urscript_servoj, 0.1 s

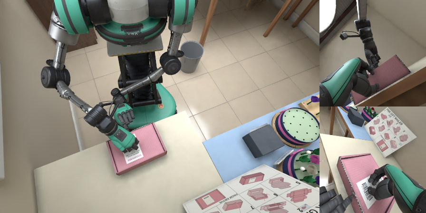R joints 38 34 -37 106 49 -70 -5, 509 -80 843, 2 2 -100, 68 73 2, 10, tips 15 35 124, 24 60 125, 6 59 125, -10 40 66, -21 39 60. L joints 26 -5 -83 66 93 96 -75, 432 -95 801, 91 22 -35, -34 -9 -94, 17, tips 15 -24 124, 15 -69 125, 7 -44 74, -10 -40 66, -21 -39 59. Torso joints 243. Base. Camera 715 7 1605, -43 8 -90, 17 99 1
servoj([0.6591, 0.5882, -0.6542, 1.8498, 0.8629, -1.2131, -0.0875]) # right
rq_move(229) # right
set_thumb([0.015, 0.035, 0.124]) # right
set_index([0.024, 0.060, 0.125]) # right
set_middle([0.006, 0.059, 0.125]) # right
set_ring([-0.010, 0.040, 0.066]) # right
set_little([-0.021, 0.039, 0.060]) # right
servoj([0.4507, -0.0896, -1.4519, 1.1487, 1.6206, 1.6730, -1.3053]) # left
rq_move(210) # left
set_thumb([0.015, -0.024, 0.124]) # left
set_index([0.015, -0.069, 0.125]) # left
set_middle([0.007, -0.044, 0.074]) # left
set_ring([-0.010, -0.040, 0.066]) # left
set_little([-0.021, -0.039, 0.059]) # left
set_torso([0.243])
set_base([0.000, 0.000, 0.0000])

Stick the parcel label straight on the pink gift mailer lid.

servoj([0.6030, 0.6304, -0.6507, 1.9179, 0.8567, -1.2171, -0.0620]) # right
rq_move(224) # right
set_thumb([0.016, 0.033, 0.125]) # right
set_index([0.024, 0.059, 0.125]) # right
set_middle([0.007, 0.060, 0.126]) # right
servoj([0.4518, -0.0905, -1.4514, 1.1477, 1.6209, 1.6723, -1.3064]) # left
rq_move(209) # left
